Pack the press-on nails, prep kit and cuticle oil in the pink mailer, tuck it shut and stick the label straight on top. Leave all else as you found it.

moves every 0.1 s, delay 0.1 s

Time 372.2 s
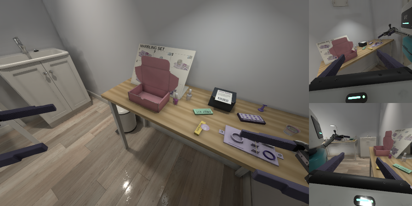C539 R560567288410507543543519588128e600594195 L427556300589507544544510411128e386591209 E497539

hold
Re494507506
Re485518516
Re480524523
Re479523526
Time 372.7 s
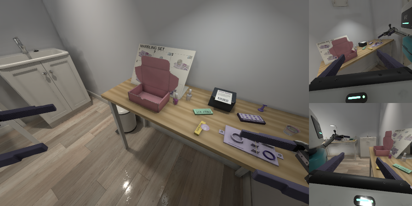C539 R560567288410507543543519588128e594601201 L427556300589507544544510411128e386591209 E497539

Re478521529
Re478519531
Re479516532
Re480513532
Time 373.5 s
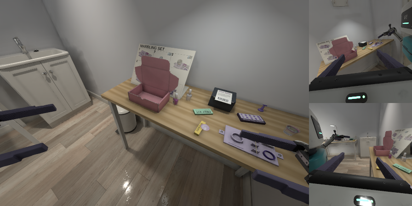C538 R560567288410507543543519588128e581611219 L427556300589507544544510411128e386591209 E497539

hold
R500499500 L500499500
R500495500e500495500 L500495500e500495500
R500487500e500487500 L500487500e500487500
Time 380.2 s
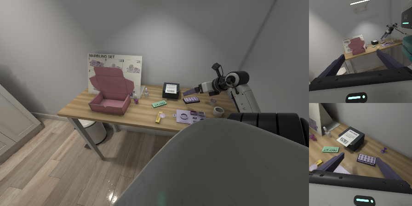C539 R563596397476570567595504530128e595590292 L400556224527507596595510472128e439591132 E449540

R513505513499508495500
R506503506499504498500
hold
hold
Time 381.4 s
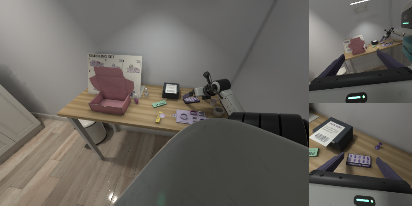C539 R566614407487572568598500519128e592593293 L400556224527507596595510472128e439591132 E449540

R499517505
R500510503
hold
hold
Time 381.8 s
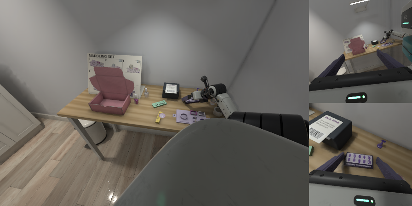C539 R566618409487572568598500519128e591594293 L400556224527507596595510472128e439591132 E449540

R499500499500500500460
R500500500500500500460
R500500500500500500460
hold
R500500500500500500460
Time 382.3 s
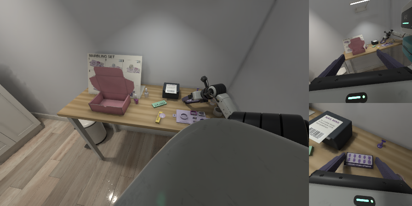C539 R566618408487572568598500519108e591594293 L400556224527507596595510472128e439591132 E449540

R500500500500500500490
R500500500500500500490
R500500500500500500490
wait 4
R500484500
R500468500
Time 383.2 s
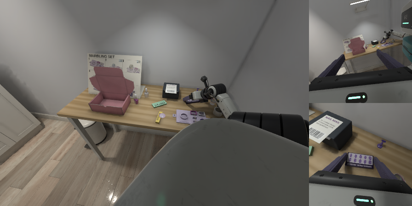C539 R566616408487572569598500519107e591593294 L400556224527507596595510472128e439591132 E449540

R499459500
R496457500
R485460501501503502500
R470465501502506504500
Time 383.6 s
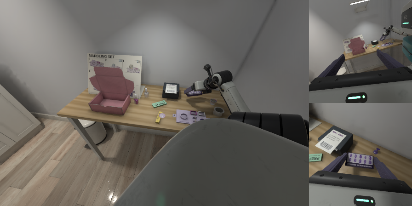C539 R563598408487571569598501518107e593588301 L400556224527507596595510472128e439591132 E449540

R456473499503507505500
R447481496503507505500
R444486491502507504500
R443490486501506503500
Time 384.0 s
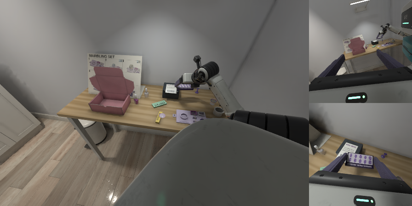C539 R544589407490568573600506508107e590587309 L400556224527507596595510472128e439591132 E449540

R443493482501505502500e492481532
R445496481500504501500e501461538
R456499483500503500500e502452537
R467501487499501500500e500453531
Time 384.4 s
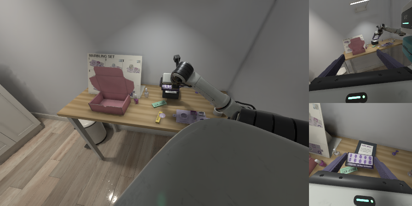C539 R519586398497566575600507498107e587572328 L400556224527507596595510472128e439591132 E449540

R471502488498501501500e494460527
R471502488498501500500
R473502490499501500500e478489519
R475503491499501500500e472510513
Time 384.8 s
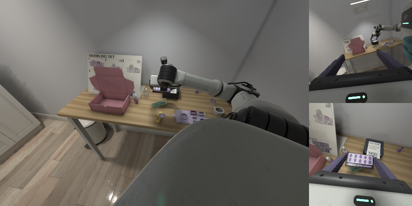C539 R507587394499567574600506496107e580560338 L400556224527507596595510472128e439591132 E449540

R475503491
R473503491499500499500
R464504490499501498500e452521509
R451505487499502498500e441511513
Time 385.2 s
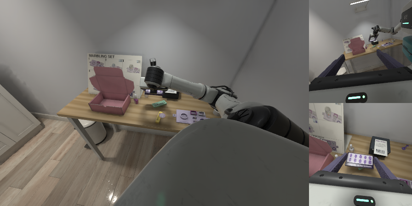C539 R494588389501568573600505494107e563569342 L400556224527507596595510472128e439591132 E449540

R443506487499502498500e438496515
R441506490498501498500e440486513
R441506495498501499500e443480509
R441506499498501499500e445476505
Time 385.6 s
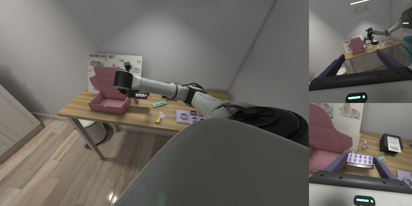C539 R469591385506570571600500491107e536565347 L400556224527507596595510472128e439591132 E449540

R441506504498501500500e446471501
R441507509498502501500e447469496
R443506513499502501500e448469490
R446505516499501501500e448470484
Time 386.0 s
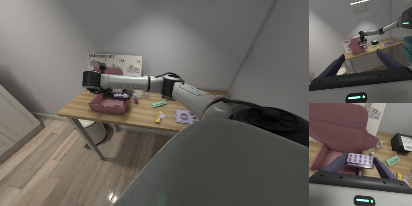C539 R443593388511571570599498486107e511552345 L400556224527507596596510472128e439591132 E449540

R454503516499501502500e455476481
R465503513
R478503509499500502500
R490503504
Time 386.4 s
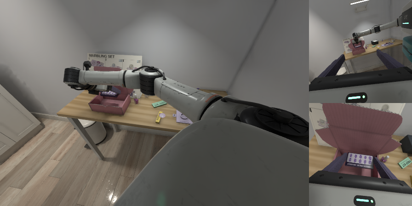C539 R428593394512571569599499484107e494545336 L400556224527507596595510472128e439591132 E449540

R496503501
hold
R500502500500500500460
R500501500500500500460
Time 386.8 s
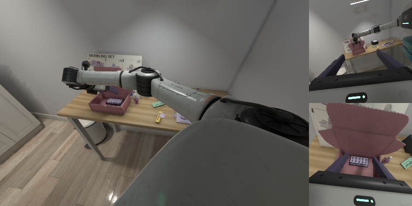C539 R427594394511572569599500484097e494545336 L400556224527507596595510472128e439591132 E449540

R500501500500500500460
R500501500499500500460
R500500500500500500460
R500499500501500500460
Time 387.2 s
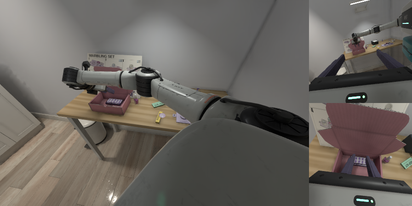C539 R427594394511572569599500484022e494545336 L400556224527507596595510472128e439591132 E449540

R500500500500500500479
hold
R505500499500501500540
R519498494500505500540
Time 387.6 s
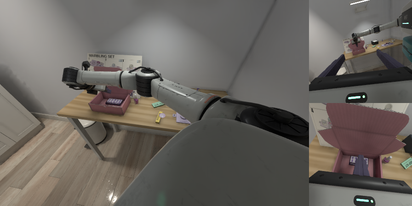C539 R428594394511571569599500484000e494545336 L400556224527507596595510472128e439591132 E449540

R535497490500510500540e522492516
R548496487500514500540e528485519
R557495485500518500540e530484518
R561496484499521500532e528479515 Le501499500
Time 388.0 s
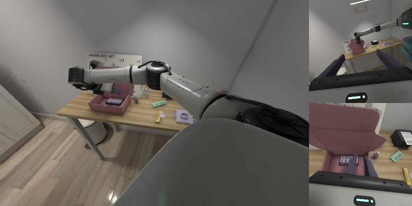C539 R444592390521571567595501469041e502542342 L400555224528507596595510472128e439591132 E449540

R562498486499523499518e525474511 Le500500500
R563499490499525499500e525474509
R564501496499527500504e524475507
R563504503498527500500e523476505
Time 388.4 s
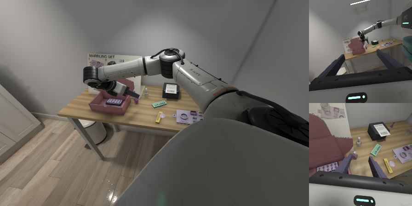C539 R470593385542571556579501439070e515533348 L400556224528507596595510472128e439591132 E449540

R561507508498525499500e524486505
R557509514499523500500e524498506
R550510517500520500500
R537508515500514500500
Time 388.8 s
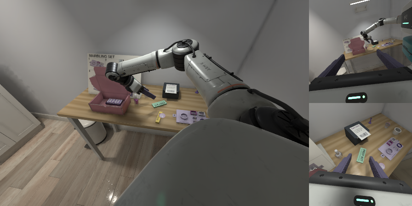C539 R496595390559572536552500415070e526526350 L400556224527507596595510472128e439591132 E449540

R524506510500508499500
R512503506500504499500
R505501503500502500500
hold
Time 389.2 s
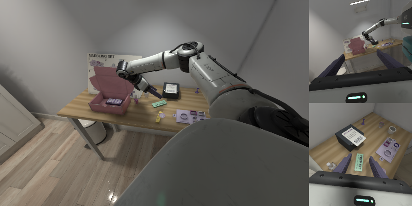C539 R505597394563572529542500409070e532528352 L400556224527507596595510472128e439591132 E449540

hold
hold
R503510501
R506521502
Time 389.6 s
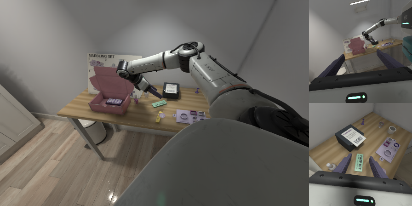C539 R506599394563572529542500409070e532529352 L400556224527507596595510472128e439591132 E449540

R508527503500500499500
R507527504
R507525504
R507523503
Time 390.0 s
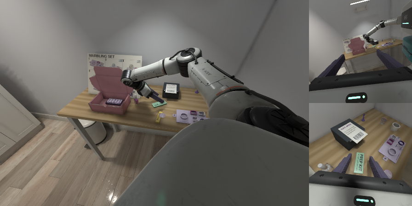C539 R509609395564571529542500409070e532533352 L400556224527507596595510472128e439591132 E449540

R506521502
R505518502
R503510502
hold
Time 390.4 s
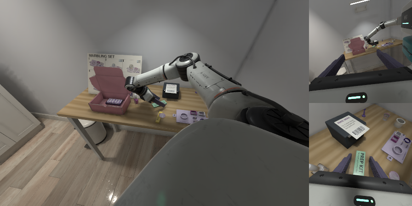C539 R511618396564571529542500409070e532537352 L400556224527507596595510472128e439591132 E449540

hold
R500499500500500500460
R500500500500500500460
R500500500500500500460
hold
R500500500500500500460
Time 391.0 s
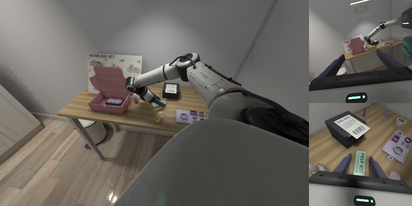C539 R511618396564571529542500409060e532538352 L400556224527507596595510472128e439591132 E449540

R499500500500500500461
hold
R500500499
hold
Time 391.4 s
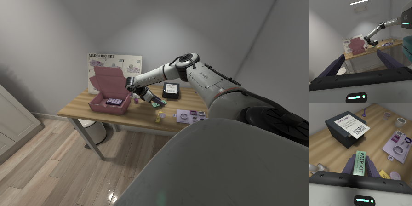C539 R511618396564571529542500409039e532538352 L400556224527507596595510472128e439591132 E449540

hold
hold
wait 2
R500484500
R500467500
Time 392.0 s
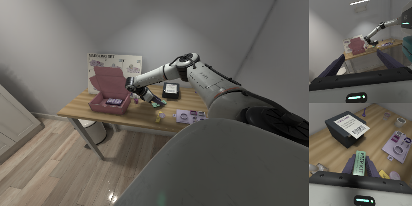C539 R511617396564571529542500409039e532538352 L400556224527507596595510472128e439591132 E449540

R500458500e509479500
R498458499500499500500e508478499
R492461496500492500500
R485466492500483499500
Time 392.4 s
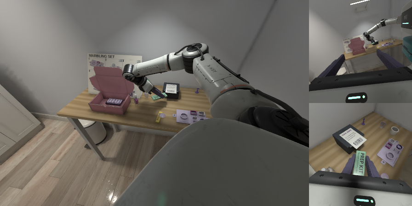C539 R510600396562572531544500410039e536530352 L400556224527507596595510472128e439591132 E449540

R479475490500477499500
R474483488500474500500
R471488488500473500500
R469490488500472500500
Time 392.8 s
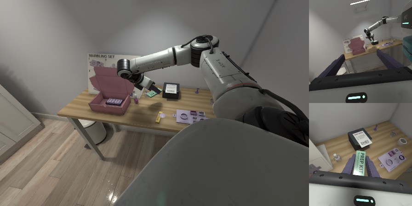C539 R499589390544571554577501436039e542523351 L400556224528507596595510472128e439591132 E449540

R468493488499472499500
R466495489499472500500e504493498
R464497491500472500500
R463498492500472500500
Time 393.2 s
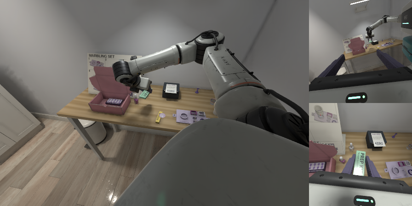C539 R486586386522571566595500469039e543520351 L400556224528507596595510472128e439591132 E449540

R462501494499472500500
R461502496499472501500
R460504498500472501500
R458505500500472501500e505501500
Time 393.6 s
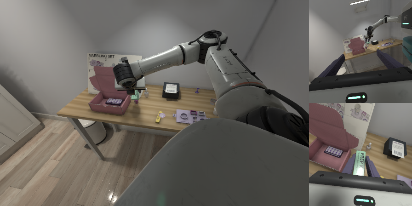C539 R467587383489572569599499516039e546521351 L400555224527507596595510472128e439591132 E449540

R456506503500471501500e504501500
R455506505500471501500
R455507509500472500500
R453508513499472500500
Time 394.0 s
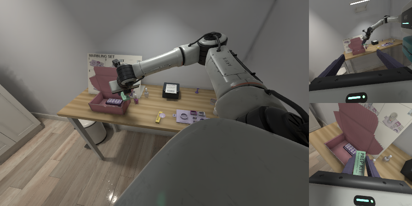C539 R447590385462572558583499556039e545522351 L400556224527507596595510472128e439591132 E449540

R451510517499471501500e486503501
R453510519500472501500
R462506518500478501500
R472503515500485501500
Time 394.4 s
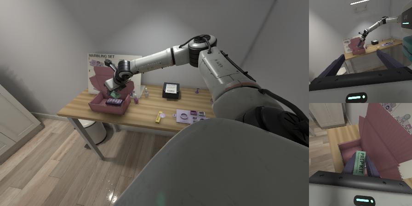C539 R428594392443573538555500584039e537524351 L400556224527507596596510472128e439591132 E449540

R484501510500492501500
R493501505500497501500
hold
hold
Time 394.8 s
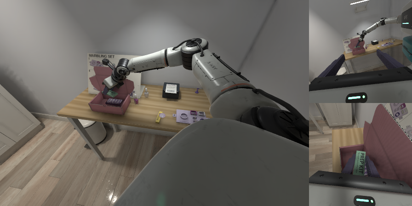C539 R423594395439572533548500588039e534526352 L400556224527507596595510472128e439591132 E449540

R500500500500500500500
hold
R500502501
R501511500
R500521500500501500500
R500527500
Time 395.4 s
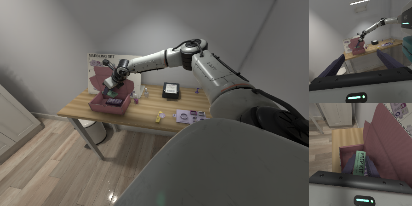C539 R423597395439572534548500588039e533528352 L400556224527507596595510472128e439591132 E449540

R500528500
R500526500
R500523500e492508500
R500518500
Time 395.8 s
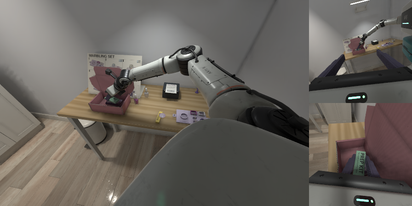C539 R423609395439572534549500587039e530532352 L400556224527507596595510472128e439591132 E449540

R500514500500500500511
R501508500
hold
hold
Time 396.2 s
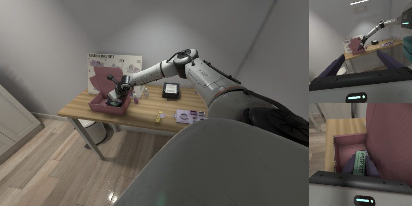C539 R423614395439572534548500587039e529534352 L400556224527507596595510472128e439591132 E449540

hold
hold
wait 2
R499499500e502503500
Re505512501 Le499501500
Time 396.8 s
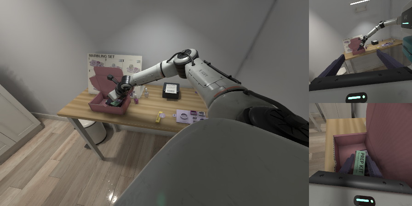C539 R423614395439572534549500587050e529534352 L400556224527507596595510472128e439591132 E449540

Re508519501 Le500499500
Re507521501
Re506521500
Re506521499
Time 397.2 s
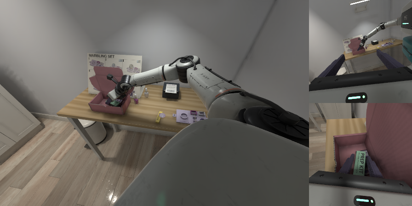C539 R423613395439572534548500587050e533543352 L400555224527507596595510472128e439590132 E449540

Re505521498
Re505522497
Re503521497
Re502521496
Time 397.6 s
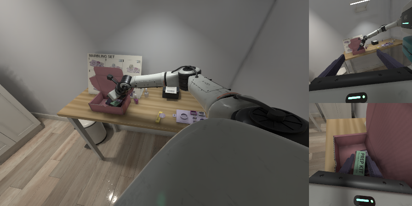C539 R423614395439572534549500587050e535552351 L400556224527507596595510472128e439591132 E449540

Re501521495
Re500521494
Re498521494
Re498521493
